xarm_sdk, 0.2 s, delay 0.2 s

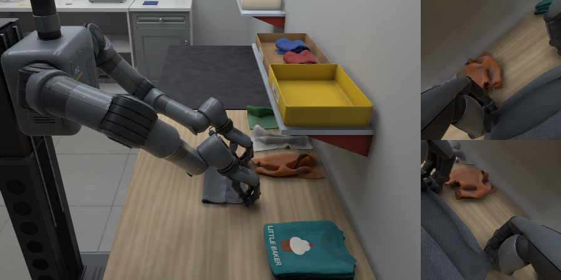R 594 -131 16, -4 -1 -100, 99 16 -4, 0, tips 17 52 118, 24 57 124, 6 60 125, -13 53 121. L 599 63 16, -3 0 -100, -100 2 3, 0, tips 17 -42 121, 25 -58 125, 6 -57 124, -13 -53 121. Base. Camera 477 -1061 782, 1 86 -51, 100 -1 0
right.set_servo_cartesian([594.1, -131.3, 16.1, -177.6, 0.1, 99.3])
right.set_gripper_position(0)
right.move_thumb(17.1, 52.0, 117.8)
right.move_index(24.4, 56.5, 124.0)
right.move_middle(5.6, 59.9, 124.6)
right.move_ring(-13.1, 53.1, 121.3)
left.set_servo_cartesian([599.4, 62.5, 16.3, 178.5, -0.3, -90.9])
left.set_gripper_position(0)
left.move_thumb(17.3, -42.4, 121.1)
left.move_index(24.5, -58.3, 124.5)
left.move_middle(5.6, -57.3, 123.7)
left.move_ring(-13.1, -52.8, 121.3)
base.move(0.0, 0.0, 0.0)

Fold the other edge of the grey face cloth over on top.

right.set_servo_cartesian([588.7, -131.9, 20.5, -179.6, 0.2, 99.3])
right.move_thumb(21.3, 70.7, 106.6)
right.move_index(22.4, 36.8, 114.9)
right.move_middle(5.6, 48.6, 119.6)
right.move_ring(-13.2, 52.6, 121.3)
left.set_servo_cartesian([595.5, 63.8, 19.6, 179.9, -0.1, -91.7])
left.move_thumb(21.4, -71.6, 105.0)
left.move_index(22.6, -37.2, 115.1)
left.move_middle(5.6, -48.0, 119.4)
left.move_ring(-13.2, -53.5, 121.3)
